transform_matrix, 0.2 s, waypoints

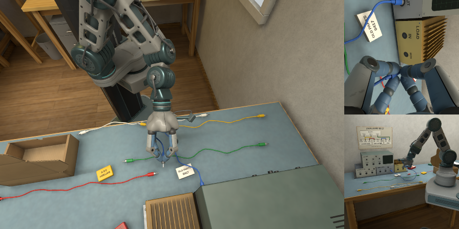R 479 -275 128, 48 -60 -64, -27 -79 54, 9, tips 0 -18 155, 10 0 152, 0 10 152, -18 0 156. Base. Camera 606 -381 664, -33 41 -85, 79 61 -1
matrix: 0.836 -0.271 0.477 0.479 0.086 -0.794 -0.602 -0.275 0.542 0.544 -0.640 0.128; gripper: 0.009; thumb: 0.000 -0.018 0.155; index: 0.010 0.000 0.152; middle: 0.000 0.010 0.152; ring: -0.018 0.000 0.156
base: 0.000 0.000 0.000

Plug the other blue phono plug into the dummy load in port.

matrix: 0.823 -0.185 0.537 0.511 0.172 -0.820 -0.545 -0.273 0.542 0.541 -0.643 0.110; gripper: 0.000; thumb: 0.000 -0.002 0.146; index: -0.009 0.000 0.140; middle: 0.000 -0.009 0.140; ring: 0.008 0.000 0.139
